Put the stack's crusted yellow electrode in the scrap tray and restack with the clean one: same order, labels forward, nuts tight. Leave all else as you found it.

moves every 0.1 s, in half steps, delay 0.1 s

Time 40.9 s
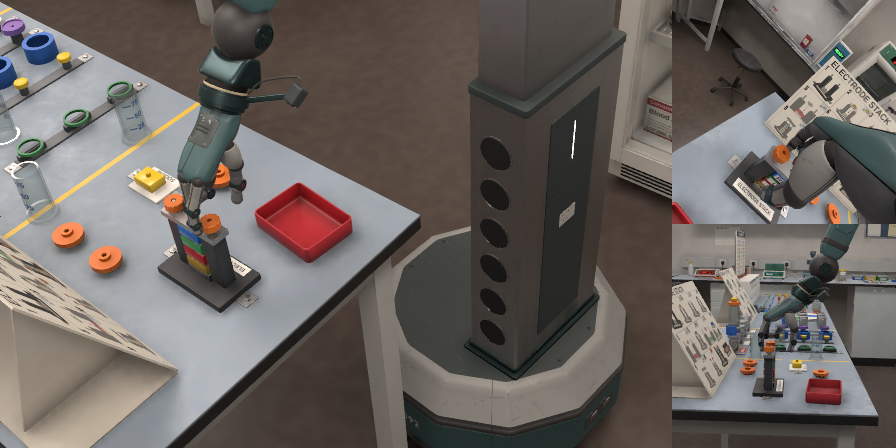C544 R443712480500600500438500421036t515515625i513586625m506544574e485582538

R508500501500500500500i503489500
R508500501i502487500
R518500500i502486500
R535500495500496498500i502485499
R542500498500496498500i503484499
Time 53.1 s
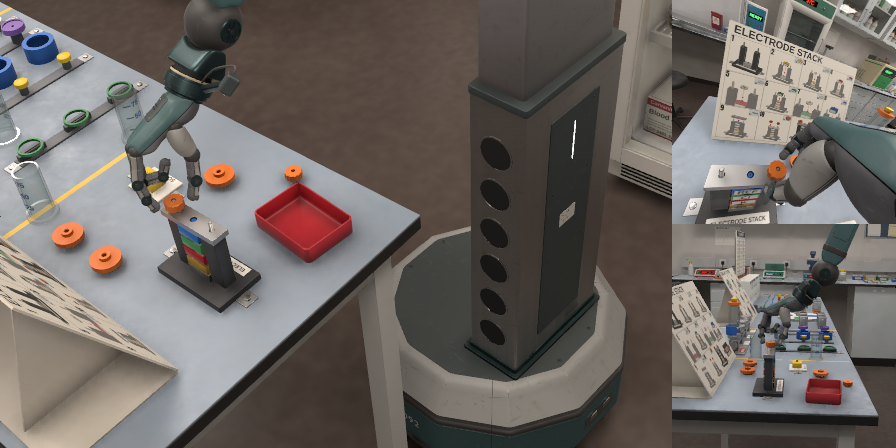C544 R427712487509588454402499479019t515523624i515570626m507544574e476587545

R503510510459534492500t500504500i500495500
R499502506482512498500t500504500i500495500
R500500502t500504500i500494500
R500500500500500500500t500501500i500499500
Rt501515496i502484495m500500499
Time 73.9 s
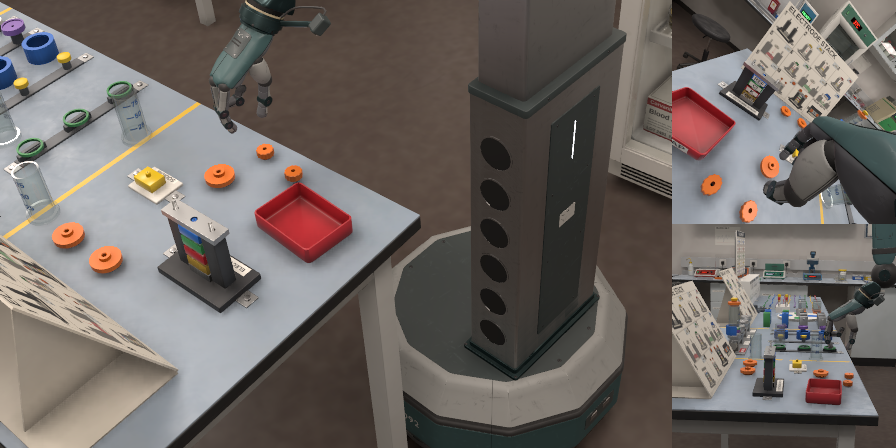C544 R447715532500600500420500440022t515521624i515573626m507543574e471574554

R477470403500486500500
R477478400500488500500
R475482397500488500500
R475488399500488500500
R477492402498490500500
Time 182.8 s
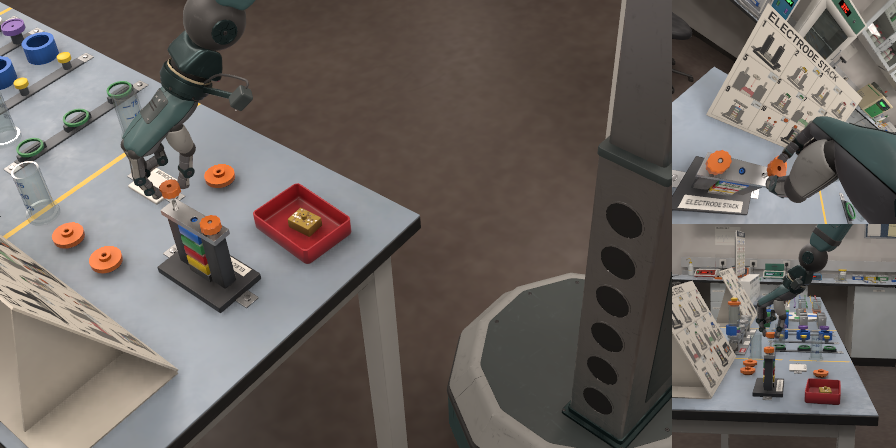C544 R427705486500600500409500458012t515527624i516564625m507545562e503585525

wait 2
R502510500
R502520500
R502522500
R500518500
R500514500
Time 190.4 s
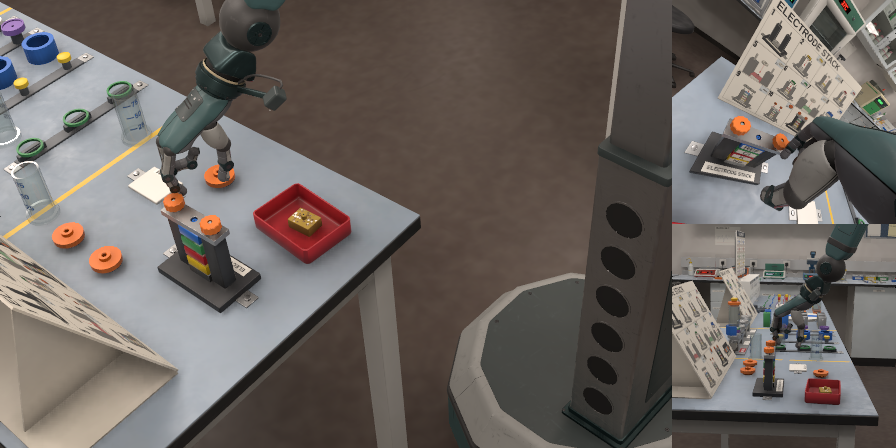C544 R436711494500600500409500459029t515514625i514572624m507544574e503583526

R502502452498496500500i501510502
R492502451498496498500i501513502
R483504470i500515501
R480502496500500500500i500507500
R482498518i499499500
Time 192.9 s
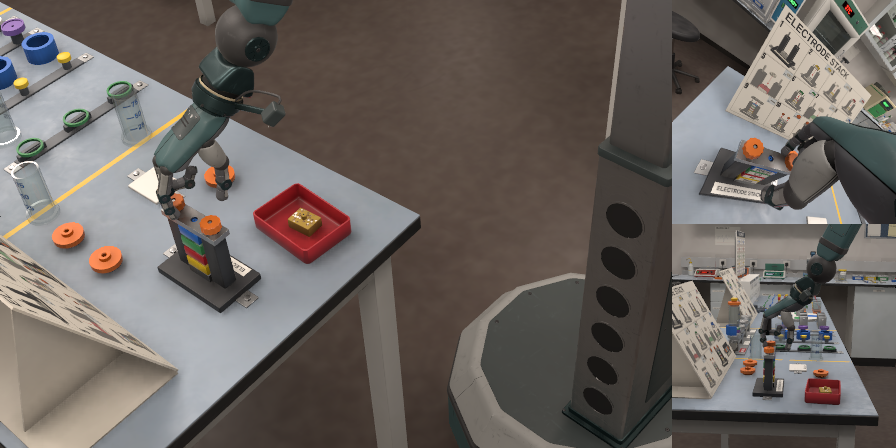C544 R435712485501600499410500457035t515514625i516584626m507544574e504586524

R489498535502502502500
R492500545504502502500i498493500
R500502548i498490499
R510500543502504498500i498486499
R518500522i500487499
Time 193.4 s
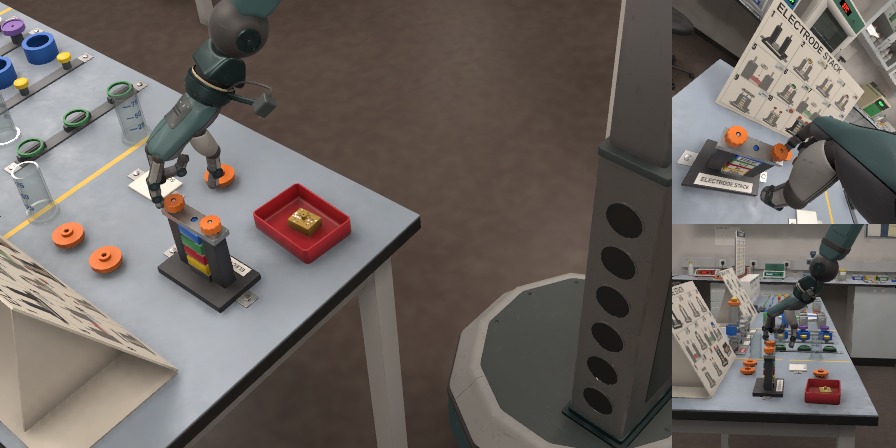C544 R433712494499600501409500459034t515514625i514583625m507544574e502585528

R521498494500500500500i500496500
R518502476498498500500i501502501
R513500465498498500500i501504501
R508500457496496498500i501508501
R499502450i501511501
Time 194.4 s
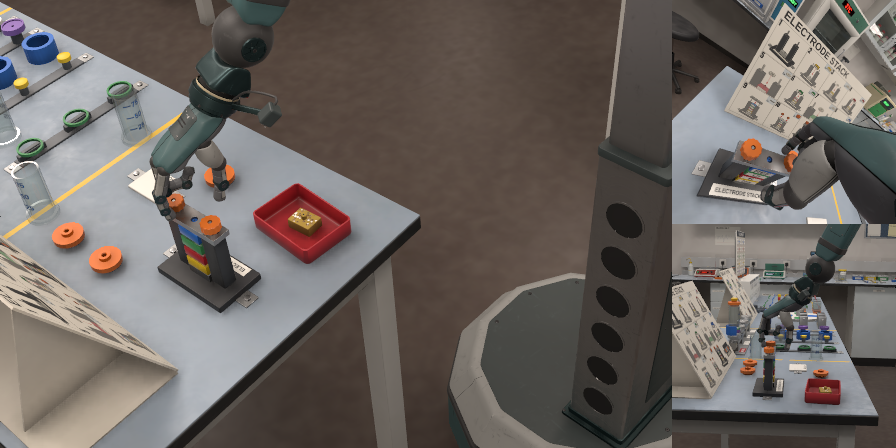C544 R434712486501600499409500458035t515514625i516584625m507544574e504586524

R483502512i498493500
R485500509i498492499
Ri499493499
Ri500494499
hold
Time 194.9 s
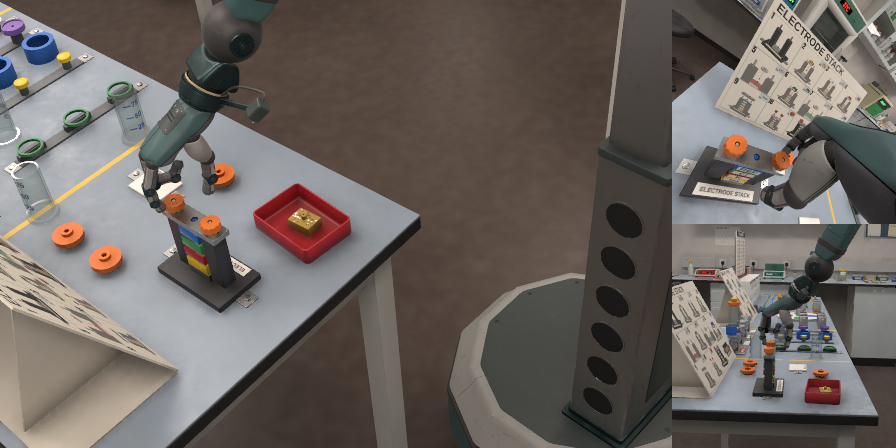C544 R431711488500600500409500458033t515514625i515581625m507544574e503588525

R502500502i500494500
Ri500494500
Ri500494500
R500500502t500505500i500498500
R496500500i500499500
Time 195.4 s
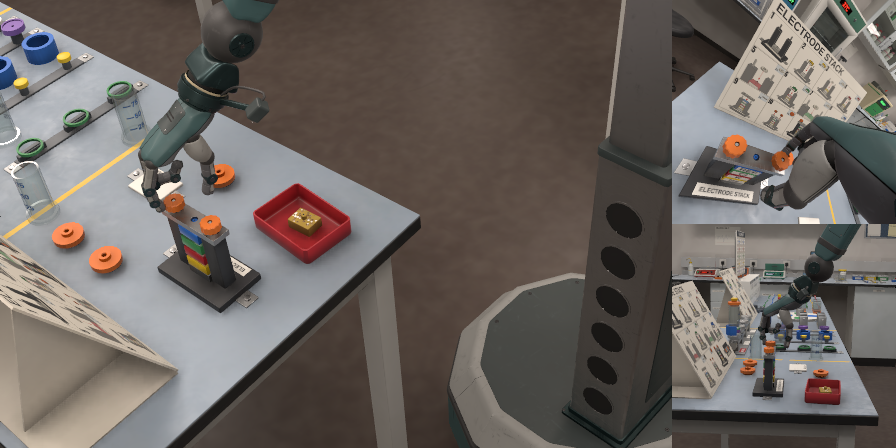C544 R431711488500600500409500458033t515514625i515580625m507544574e503588525

R490502495510484505500i501500500
R485504487527456516500t500504500
R489504485538436528500t500504500
R501504490541432538500t500504500
R508504497538434546500t500504500
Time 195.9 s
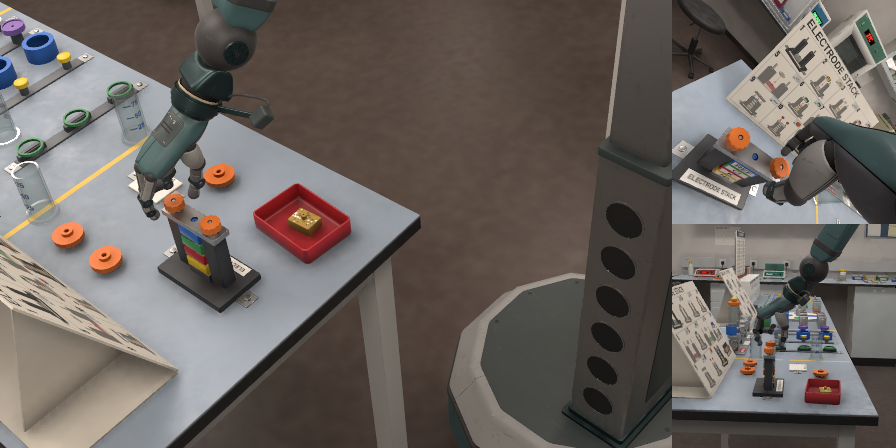C544 R428712486482597517428500431026t515521625i516580625m507544574e504591523

R512504499537438554500t500504500i499500500
R512504499528454545500t500504500
R506502501514478523500t500504500
R498500500498502498500t500504500
R494498501486522475500t500504500
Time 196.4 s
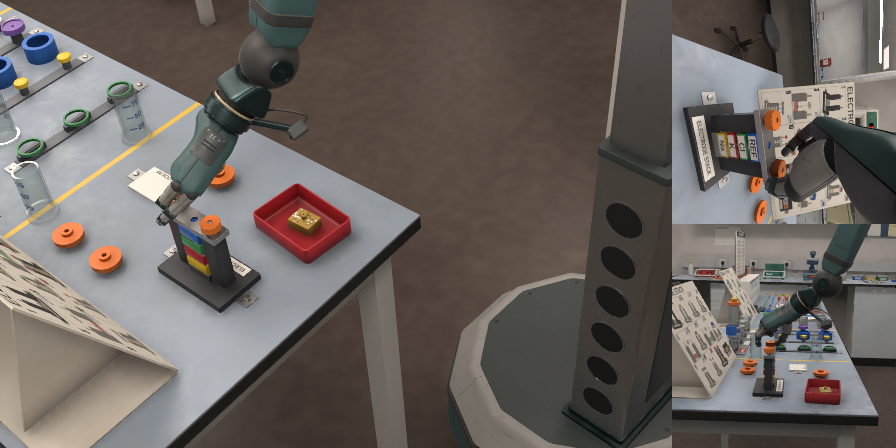C544 R428712486444579524460500408021t515527625i515580625m507544574e505592521

R492494501479536464500t501504499i501495500
R492494501475542462500t502515495i502483498m500500498
R492496501475544466500t503527489i503471493m500500497
R492496499473546469500t504534484i504468488m500500497
R492496499472546475500i503474490m500500497
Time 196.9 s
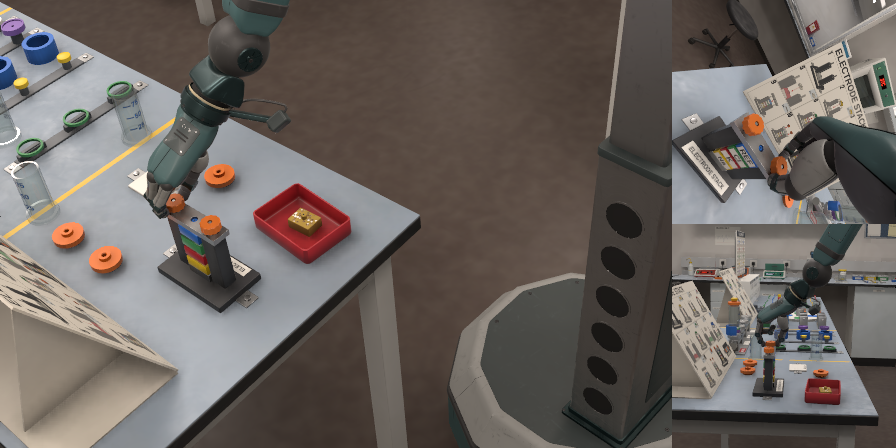C544 R428712487479596519431500427009t514532623i516567624m507544572e504591524

R492496501472548479500t507536483i504471488m500500497
R492496503470550481500i505472489m500500497
R494496503467550483500t510536483m500500497
R496496504467548487500m500500497
R496498504467548491500
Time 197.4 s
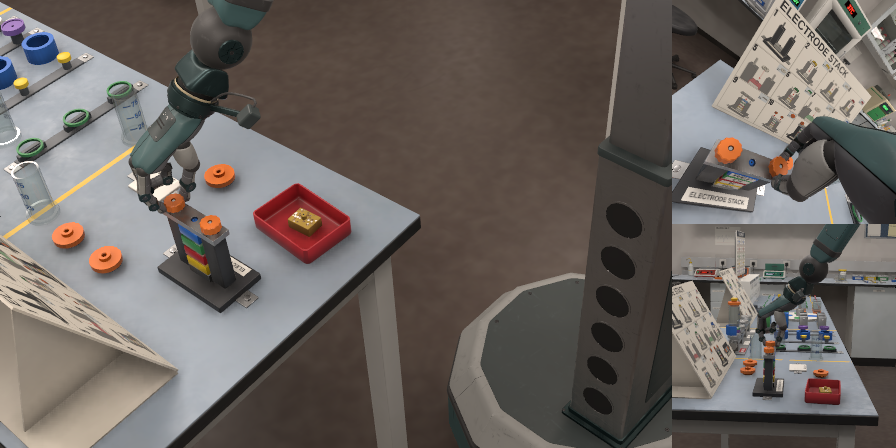C544 R427712487502600496407500464007t509533623i515565623m507544567e503591526

R498498504465548493500t513536483m500500497
R497500506462548497500
R497500506460546500500
R499500506458544502500t515536483m500501499
R500502504455542506500
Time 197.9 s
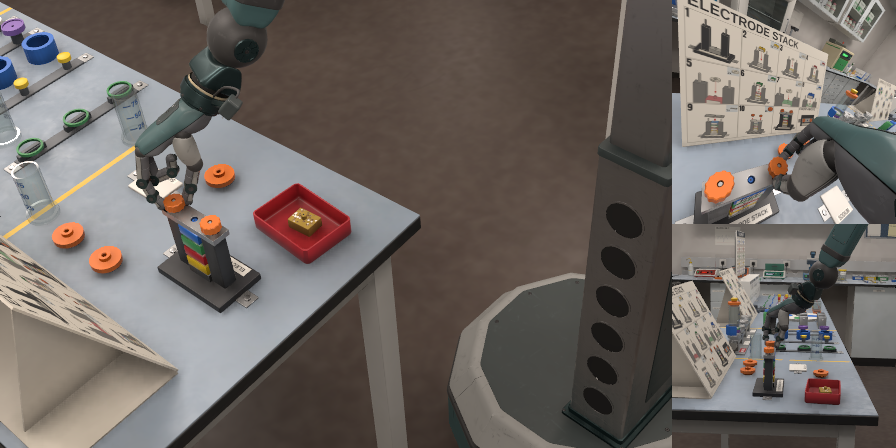C544 R428712487498593463400500506006t507534623i516566624m507544564e502591527

R502504504453540510500
R500504502459530510500t510518494i502486495
R496504500475518510500t502498501i500499500m500499500
R493502493491506505500t501495501i500503500
R493502493504496500500t502494501i500505500
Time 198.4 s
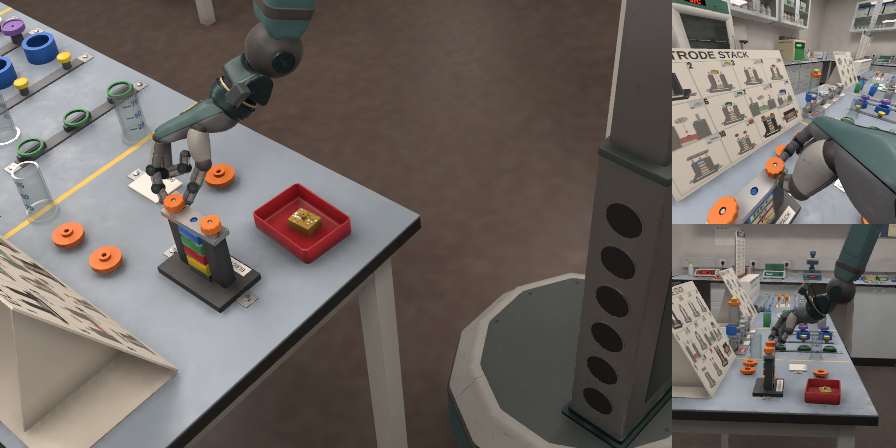C544 R428712488481577439405501531005t503535622i516566624m507545563e502595528

R493500491522484496500t504495500
R493496491543466492500i500501500
R493494489557450493500t505498501i500497500
R495496489560438497500t504499501i500496500
R499496490560432503500
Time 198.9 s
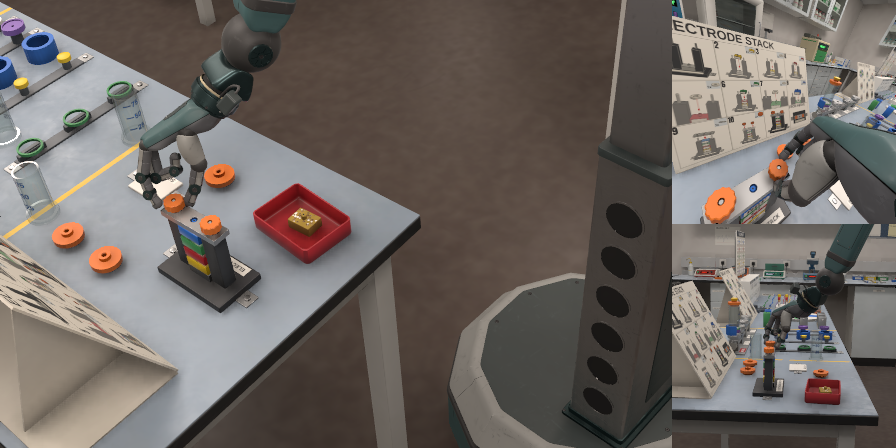C544 R427712487498594465400499503013t506528622i516568624m507544563e502591527

R501496490555430509500i500498500
R503496490551428517500t500502500
R507498491548426522500
R509500493545428530500t508504500m499499511
R511502495543430538500t509517496i502485496m500499509
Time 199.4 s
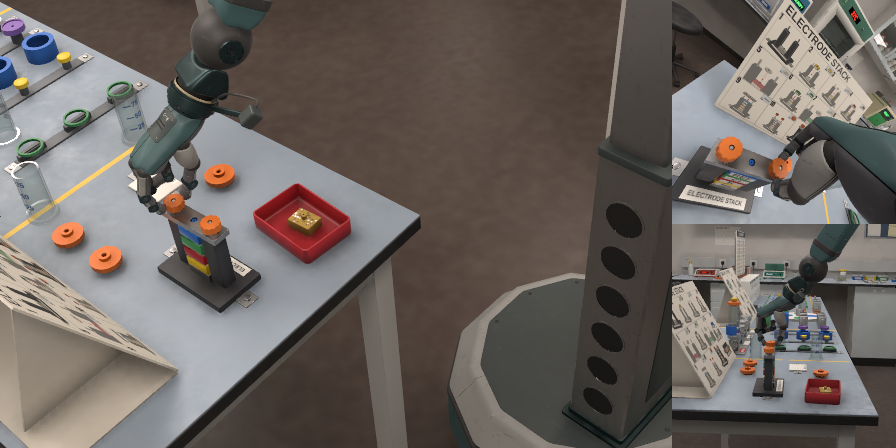C544 R427712486491599512419500441012t508528623i516567624m507544564e503591524

R512504497540434546500t508530488i504472489m500501503
R512506497537438554500t505533485i505468486m500500497
R512506497528454545500t503534485i504468485m500500497
R508504497514478523500m500500497
R502500498498502496500t503533485m500500497
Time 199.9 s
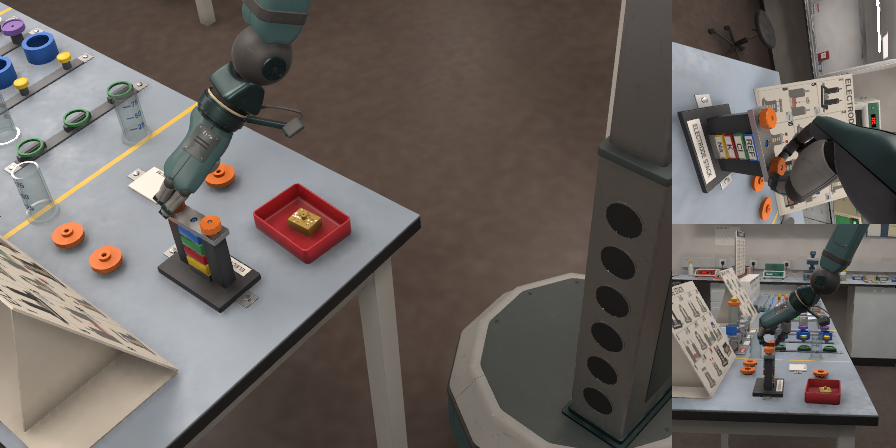C544 R428712486445580524459500409009t514531623i516565624m506543568e505592521

R498498500486522475500t503534485m500500497
R494496499479534462500
R494496499477542462500m500501498
R494496501475544466500
R494496503473546469500
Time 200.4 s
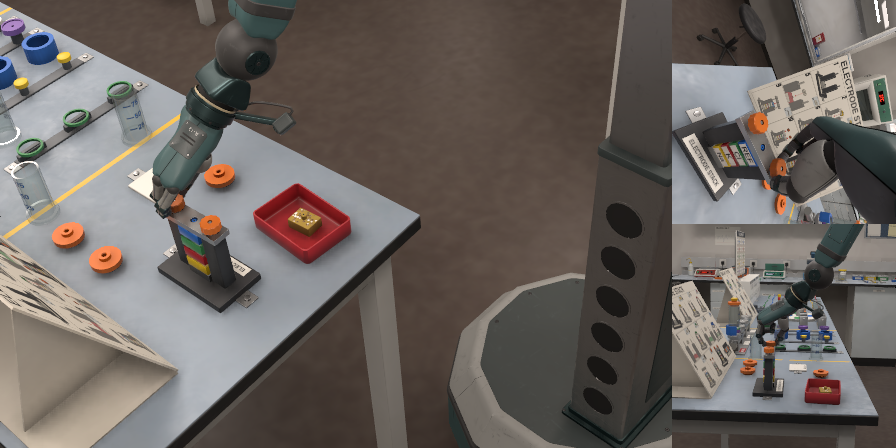C544 R428712486468592523441499419009t510530623i517564624m506544564e504591522

R493498505472548473500t508531487i504472488m500501499
R493498507472548477500t509525491i502478492
R495498508472548481500t511529489i504475490
R497498508469548483500t512532487i505472488
R499498510467550487500t514533486i506471486
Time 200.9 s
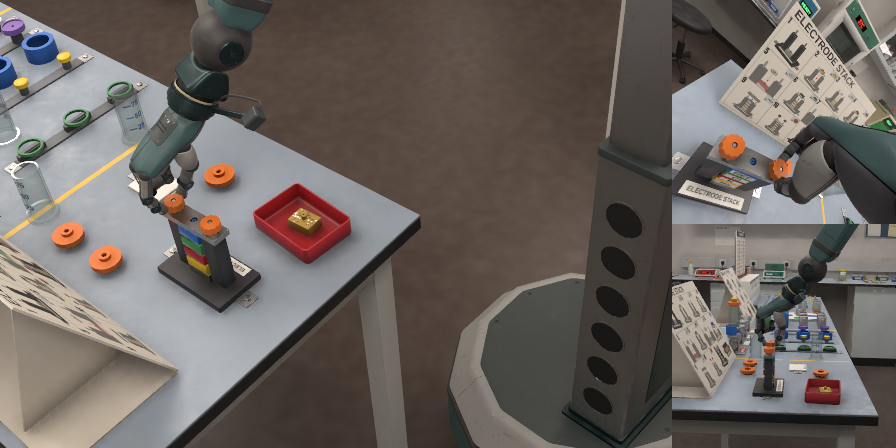C544 R427712486499600502410499455007t504532622i515563624m506545563e503592525

R499500510467550489500
R501500510465548491500
R503502510462546495500t517531487i505471486
R503504510460546498500
R503504510458544502500
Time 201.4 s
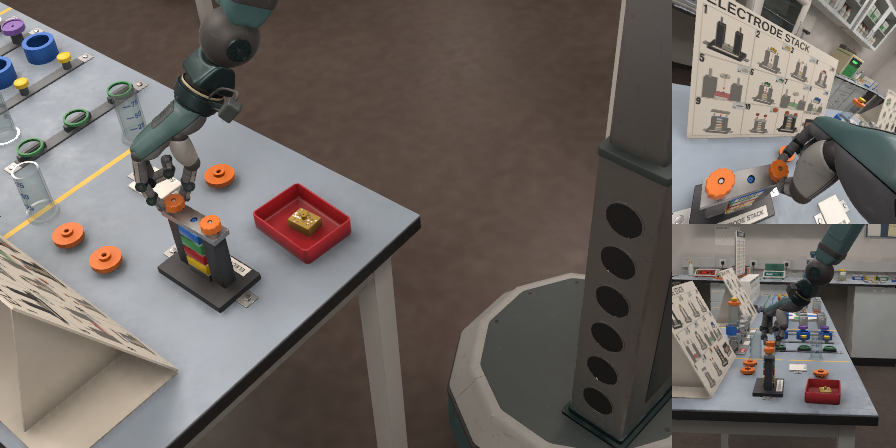C544 R427712486502596473400500494005t502534621i516563624m506545563e502591527

R505506511455542506500
R505508509453538510500t518529488i504470485
R503508506461530511500t510515496i502483494
R502508502475516508500t499499500i500499500
R498506500492504503500t498497500i499501499
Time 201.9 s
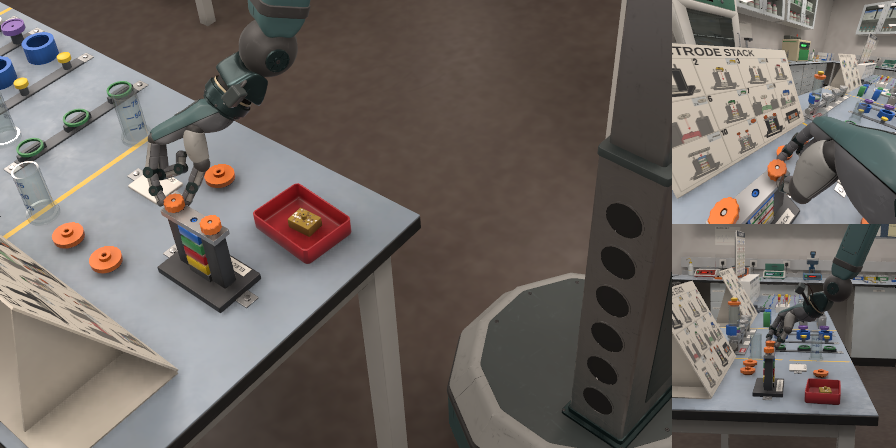C544 R428712488481578440405501530005t503535621i517565625m506545563e502594528

R496506498506496501500t499495500i499502499
R496506500508494499500t500495501i500502500
Rt500495501i500502500
R498504500502498500500i500501500
Rt499495501i500497500
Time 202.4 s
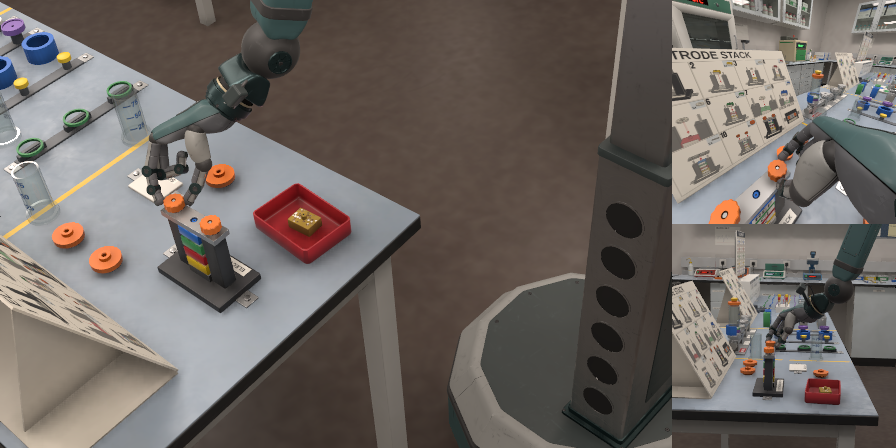C544 R427712487483579441404501529010t503532620i517568625m506545563e502594528

Rt499495501i500497500
R498504496514488499500t499495501
R497502494539468493500
R495500491557450493500t499496501
R495496489562438498500t499500500
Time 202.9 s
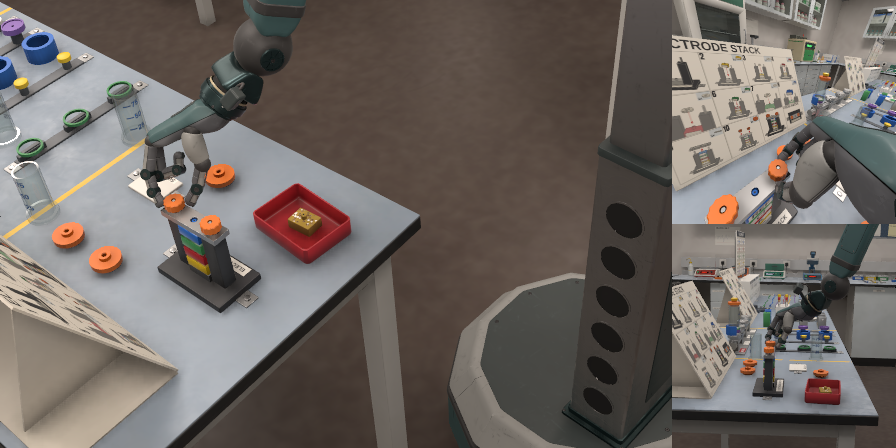C544 R427712487493589455401499514014t502527621i517566625m506545563e502592527

R499494490560432503500t500502500
R501496490555430509500t501501500m500500501
R503498490551428517500
R505498490548428522500
R509498493543428530500t513502503i498503501m500499511
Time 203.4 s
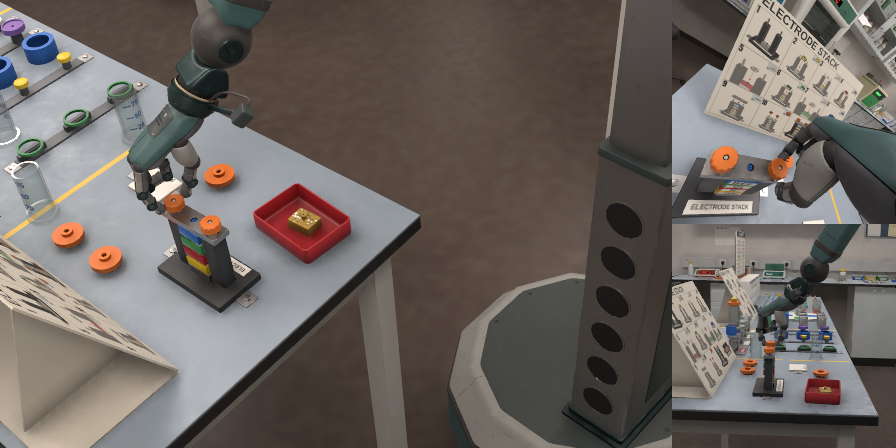C544 R427712486499600500409499458013t502527622i517566625m506545564e503592525

R511502495543430538500i499503501
R512504497540434544500t510503502
R512506497537438552500t504506499i501493499m500500502
R510504499528454545500t503520493i502479493m500500498
R506502501514478525500t504533486i505468486m500500497
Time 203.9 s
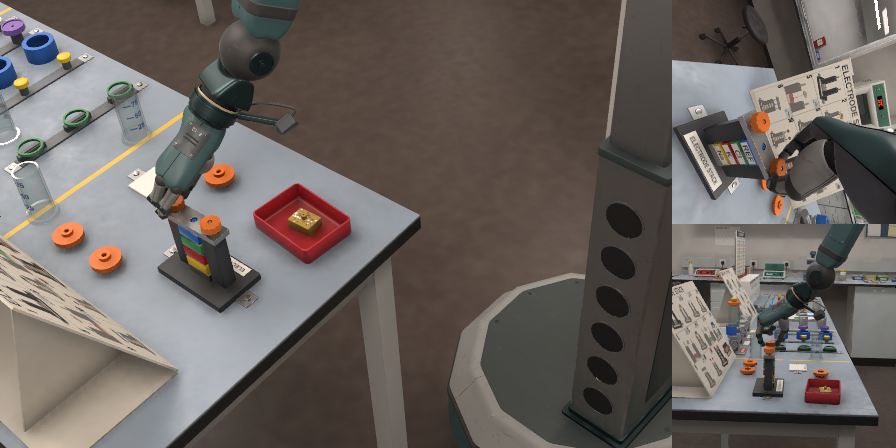C544 R428712486451583524455500411011t515529624i516567625m507544574e505591521

R498500500498502498500t504535483i506466483m500500497
R494496499486522475500t504535483i507465483m500500497
R492496499479536464500t503535484m500500497
R492496499475540464500m500500497
R492496501475544466500i506466484m500500497
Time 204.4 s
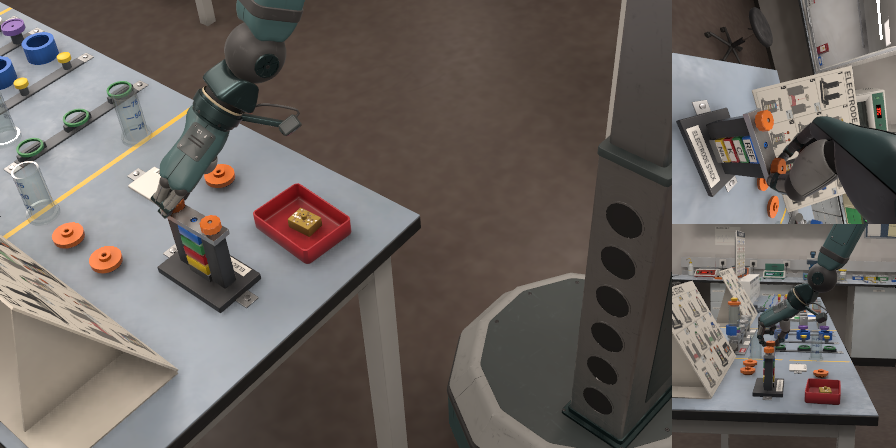C544 R428712486460589524448500415009t515531624i515565625m507544569e504591522

R492496503473546469500
R491496505472548473500t508537483m500500497
R493498507472548477500
R493498509470548481500t512537483i504468485m500500497
R493498509469550483500
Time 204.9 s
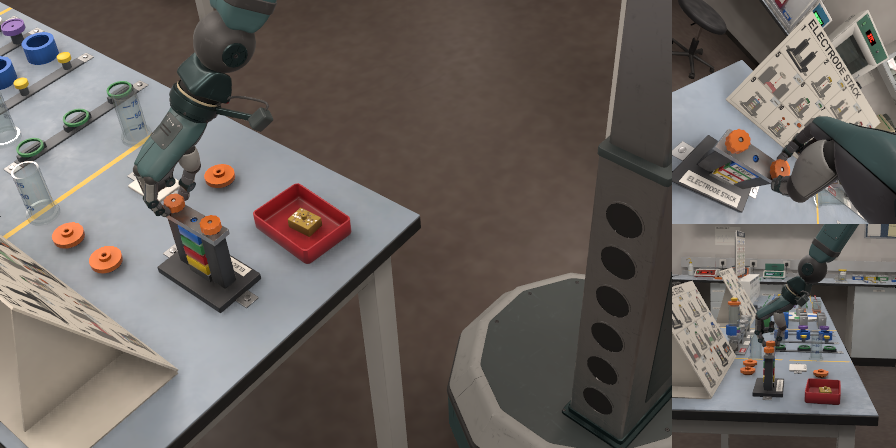C544 R428712486495600507415500447008t507530623i517563624m507544565e503591525

R495498512467550487500t516536483i504469485m500501498
R497500512467550489500
R499500512465548491500
R499502514462548495500t518537483
R501502514460546498500
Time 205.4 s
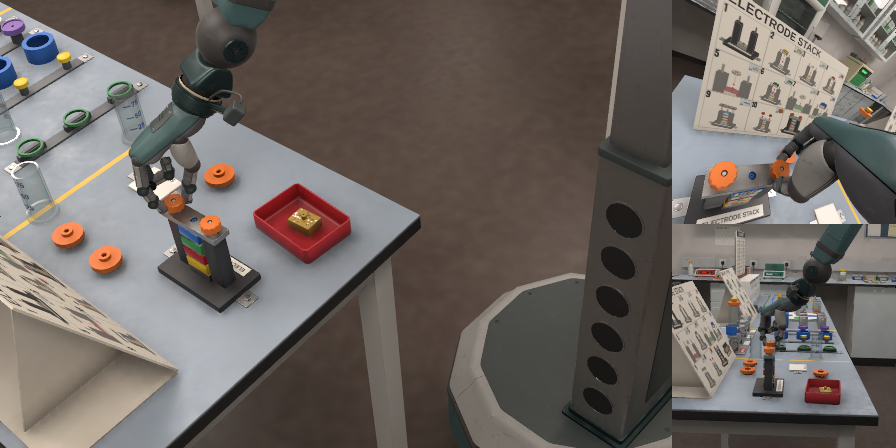C544 R427712486502597476401500489008t506531623i517563625m507545562e502591527

R503504512460544502500
R503506512457542506500t518537483
R503506510453538510500
R503506508461530509500t507520494i502483494
R501504506475518506500t496501499i501500500
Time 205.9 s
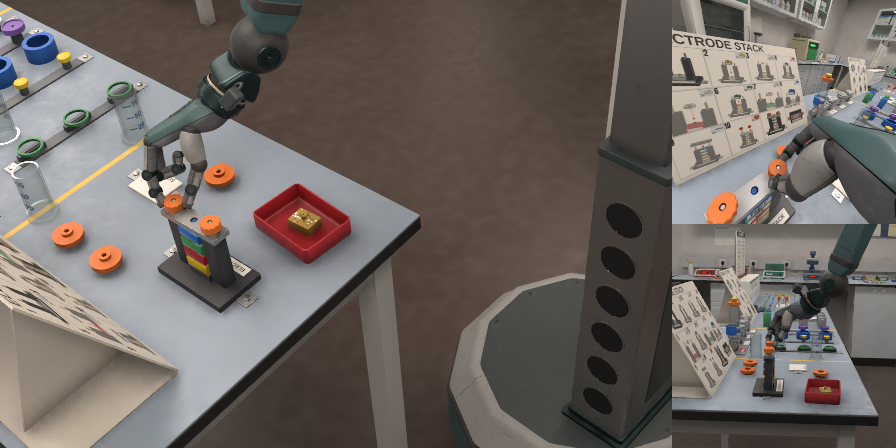C544 R428712487484581443404500527010t515529624i515564625m507545562e502594528

R500502502492506503500t495499499i501502500
R498502502506496501500t496497499i501504500
R496502500525482494500t498493500i500507500m500499503
R496498496545464490500t500493500m500498507
R497498494559448491500t500494500i499502500m500499508
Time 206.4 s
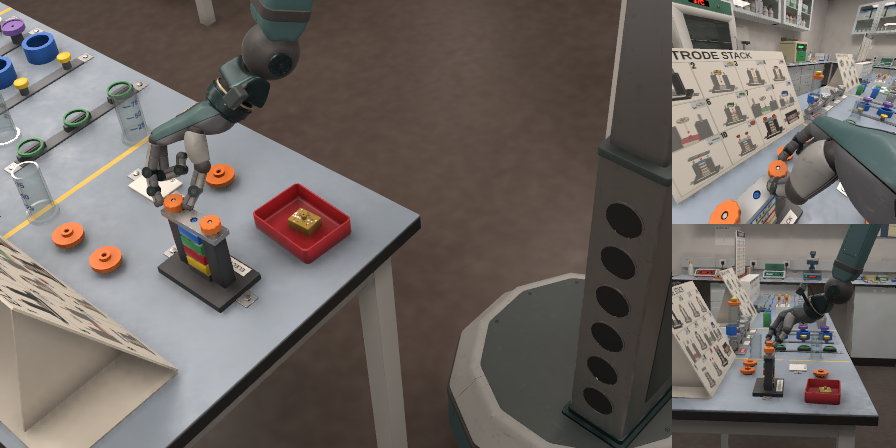C544 R427712487487583446403499523018t514525624i516570625m507544564e502592528

R497498492562438498500t500496500m500500506
R497494490560432503500t502501500m499500505
R499494490555428509500
R501496492541444510500
R502498496520472506500
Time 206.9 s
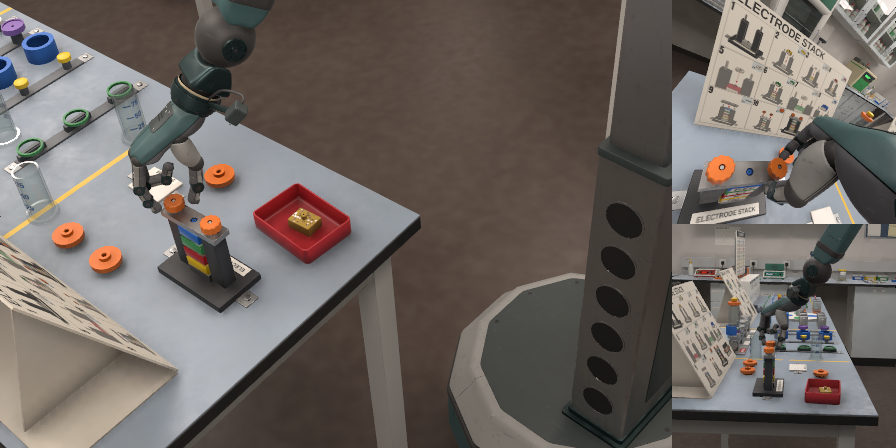C544 R427712487502600495406500465020t515522624i515571625m506543573e503591526

R502500498506492503500
R500500500
Rm500501501
hold
hold
R507498495500500500500t500496500i500504500
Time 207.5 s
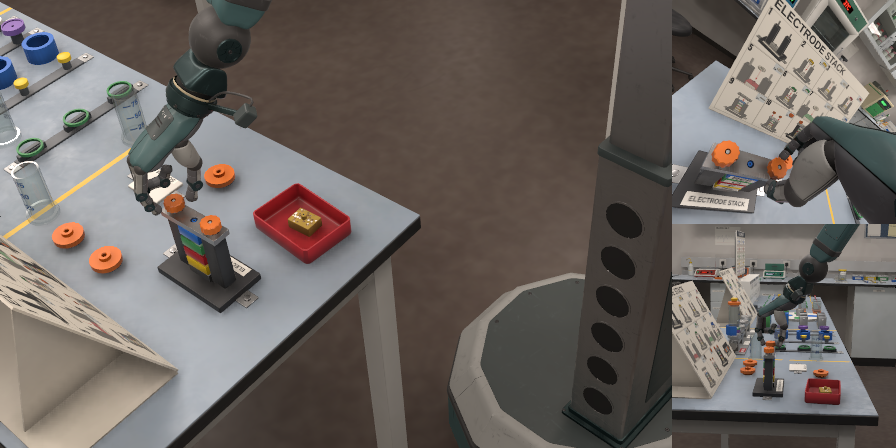C544 R427712487500600500409500458020t515522624i515571625m506543574e503592525

R515498487500498500500
R528500476500494500500
R537500467500492500500
R544500462500492500500
R544500462500492500500
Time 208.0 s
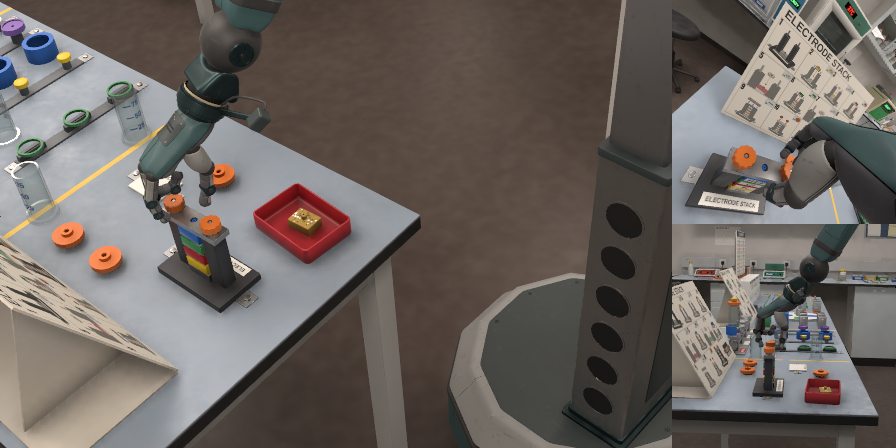C544 R433712481500600500411500454026t515518624i515575625m506544574e505589521

R537500467500492500500
R531500473504488502500t501504500i500496500
R520500482517466512500
R513500487532444525500i500496500
R511502493537432535500t500503500i500496500
